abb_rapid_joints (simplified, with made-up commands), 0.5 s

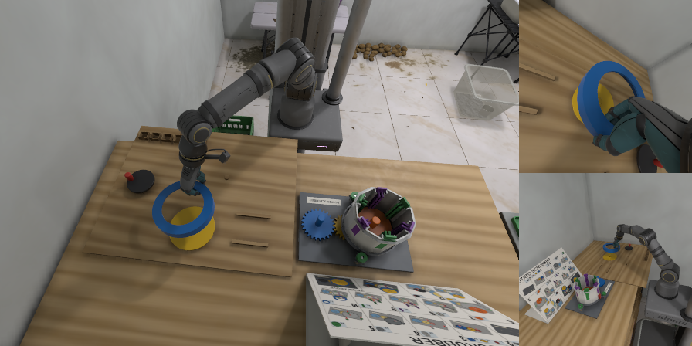R joints 9 34 -39 75 26 58 -17, 486 -286 960, -25 14 -96, 80 -52 -29, 4, tips 12 28 104, 19 46 105, 5 44 104. Torso joints 478. Base. Camera 830 -87 1621, -53 -4 -85, -8 100 0
MoveAbsJ [9.3,33.7,-38.6,75.0,25.6,58.5,-16.6], v10, fine, tool0;
g_MoveTo 3.8;
Set_thumb [11.9,28.4,103.9];
Set_index [19.3,46.0,104.5];
Set_middle [5.4,43.7,104.0];
Set_torso [478.2];
Set_base [0.0,0.0,0.0];

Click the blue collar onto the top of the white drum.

MoveAbsJ [-11.2,14.4,-35.6,91.3,11.5,57.3,-15.0], v300, fine, tool0;
g_MoveTo 0.0;
Set_thumb [14.8,43.9,98.1];
Set_index [18.3,40.1,102.5];
Set_middle [4.6,39.5,101.6];
